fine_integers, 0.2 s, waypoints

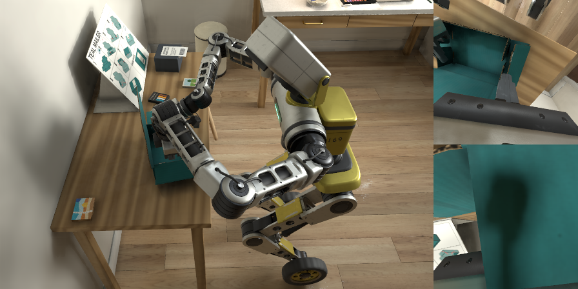R 536 -109 49, 86 17 -48, -20 98 -1, 2. L 459 113 136, 3 -15 -99, -18 97 -16, 0. Base. Camera 357 860 985, -4 -68 -73, -100 6 0
53605,-10872,4906,-2086,20630,1149,238,45942,11298,13552,-2859,31008,-2423,0,0,0,0

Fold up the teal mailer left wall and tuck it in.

53361,-10817,3690,-2043,20464,1113,12,45556,13983,12648,-2765,30745,-4637,0,7,-18,-4
